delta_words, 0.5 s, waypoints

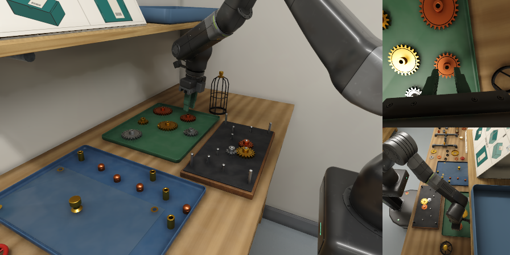R 5 367 904, -12 99 7, 56 0 83, 30. Camera 428, 2 45 89, 100 -4 0

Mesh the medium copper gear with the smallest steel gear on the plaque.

R left 3 down 35 away 2
